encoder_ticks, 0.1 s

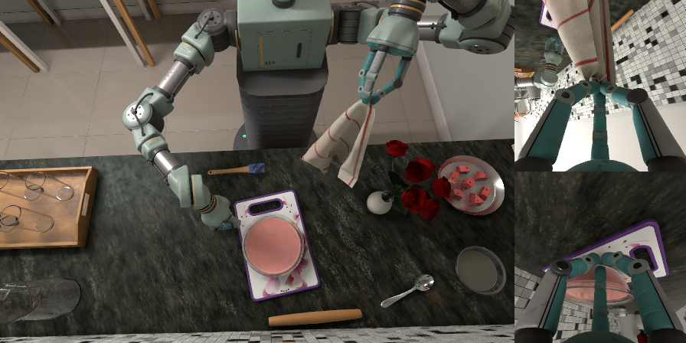R joints 83 39 -79 81 -116 90 67, 619 -185 981, 19 32 -93, -62 77 14, 8, tips 0 -9 147, 9 5 147, -14 8 147. L joints 125 45 -62 114 -121 118 113, 436 154 1383, 68 -31 -67, 30 95 -13, 0, tips 0 8 147, 8 -4 147, -7 -5 147. Torso joints 384. Base. Camera 793 -67 1899, -36 -3 -93, 2 100 -4
2994,2487,1152,2969,724,3069,2811,8,0,-9,147,9,5,147,-14,8,147,3474,2554,1347,3348,670,3386,3338,0,0,8,147,8,-4,147,-7,-5,147,384,0,0,2048

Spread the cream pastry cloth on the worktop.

2952,2468,1207,2838,770,2999,2767,0,0,-4,147,4,2,147,-10,5,147,3474,2555,1348,3348,670,3386,3339,36,0,-19,129,-25,15,119,26,15,118,384,0,0,2048
